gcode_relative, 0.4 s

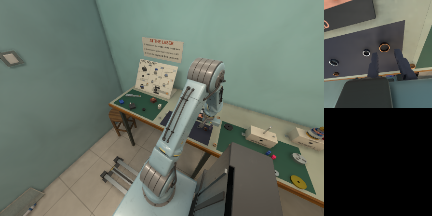R -50 -450 38, 1 1 -100, -100 1 -1, 34. Base. Camera -20 112 647, 36 -64 -68, -87 -49 0

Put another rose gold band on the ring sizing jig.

G91 G1 X-0.8 Y-1.0 Z-19.3 A0.0 B0.0 C0.0 S33.7
